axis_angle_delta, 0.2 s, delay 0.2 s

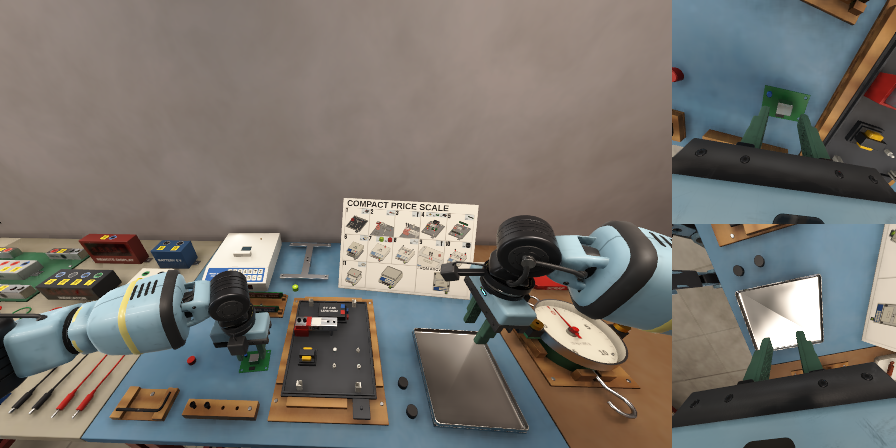R 388 -265 185, 0 1 -100, 100 1 0, 33. L 396 214 44, -1 0 -100, 11 -99 0, 40. Base. Camera 118 3 601, 84 3 -55, 3 -100 0

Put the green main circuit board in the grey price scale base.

right position: 0.0 0.0 0.0; gripper: 3.3
left position: 0.1 0.0 -0.3; rotation: 0.64 -0.70 0.31 0.1
base: 0.0 0.0 0.0
